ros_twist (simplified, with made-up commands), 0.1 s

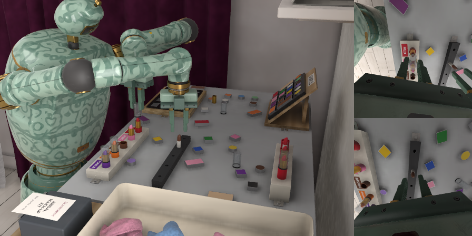R 586 29 90, 1 0 -100, 81 58 1, 29. L 410 40 123, 1 0 -100, 100 7 1, 23. Base. Camera 1199 -888 590, -52 76 -39, 83 56 0

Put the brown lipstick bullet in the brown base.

right_twist: {linear: {x: 0.001, y: 0.009, z: -0.047}, angular: {x: 0.00, y: 0.00, z: 0.00}}
right_gripper: {position: 0.029}
left_twist: {linear: {x: -0.013, y: 0.011, z: -0.006}, angular: {x: 0.00, y: 0.00, z: 0.00}}
left_gripper: {position: 0.001}
cmd_vel: {linear: {x: 0.000, y: 0.000}, angular: {z: 0.00}}
